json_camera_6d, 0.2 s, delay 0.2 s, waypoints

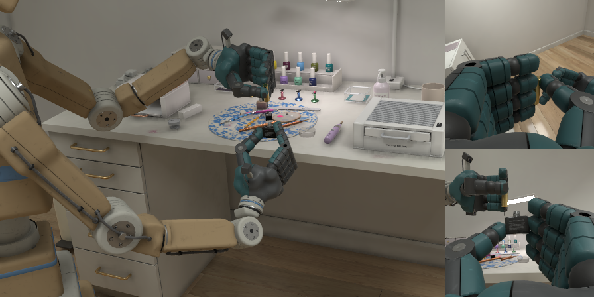R 124 -27 1572, 28 -86 42, 92 12 -36, 31, tips 0 -34 180, 43 23 183, 14 23 183, -14 23 183, -43 23 183. L 127 -173 1614, 71 39 -58, -69 53 -49, 4, tips 0 45 180, 43 15 161, 14 15 161, -14 15 161, -43 15 161. Camera 719, -9 -91 -40
{"right": {"position": [0.124, -0.027, 1.572], "rotation": [-0.262, -0.492, -0.830, 0.923, 0.124, -0.365], "gripper": 0.031, "thumb": [0.000, -0.034, 0.180], "index": [0.043, 0.023, 0.183], "middle": [0.014, 0.023, 0.183], "ring": [-0.014, 0.023, 0.183], "little": [-0.043, 0.023, 0.183]}, "left": {"position": [0.127, -0.173, 1.614], "rotation": [-0.120, -0.752, -0.648, -0.692, 0.531, -0.488], "gripper": 0.004, "thumb": [0.000, 0.045, 0.180], "index": [0.043, 0.015, 0.161], "middle": [0.014, 0.015, 0.161], "ring": [-0.014, 0.015, 0.161], "little": [-0.043, 0.015, 0.161]}}

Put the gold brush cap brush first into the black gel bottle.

{"right": {"position": [0.124, -0.028, 1.572], "rotation": [-0.272, -0.493, -0.827, 0.922, 0.114, -0.371], "gripper": 0.016, "thumb": [0.000, -0.018, 0.175], "index": [0.043, 0.015, 0.181], "middle": [0.014, 0.013, 0.180], "ring": [-0.014, 0.015, 0.181], "little": [-0.043, 0.015, 0.181]}, "left": {"position": [0.121, -0.173, 1.593], "rotation": [-0.107, -0.883, -0.457, -0.700, 0.393, -0.596], "gripper": 0.000, "thumb": [0.000, 0.035, 0.179], "index": [0.043, 0.017, 0.159], "middle": [0.014, 0.018, 0.158], "ring": [-0.014, 0.018, 0.158], "little": [-0.043, 0.017, 0.159]}}
